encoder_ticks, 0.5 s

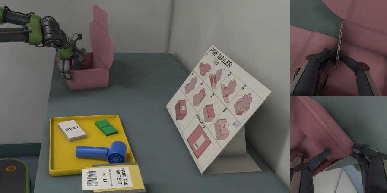R joints -9 -15 104 48 -52 113, 450 -76 75, 23 21 -95, -52 -80 -30, 55, tips 0 -32 144, 12 44 146, -12 36 146. L joints -11 -11 91 35 -35 85, 525 143 32, 58 20 -79, 32 -95 0, 0, tips 0 4 143, 12 -9 145, -12 -10 148. Torso joints 738. Base. Camera 293 -1364 584, 32 85 -43, 94 -32 9
1950,1883,3229,2596,1457,3335,55,0,-32,144,12,44,146,-12,36,146,1928,1927,3079,2448,1648,3010,0,0,4,143,12,-9,145,-12,-10,148,738,0,0,2048

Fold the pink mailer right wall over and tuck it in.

1968,1940,3195,2561,1319,3321,76,0,-50,145,12,42,146,-12,42,147,1932,1935,3060,2458,1643,3004,0,0,-18,130,12,10,137,-12,13,136,737,0,0,2048
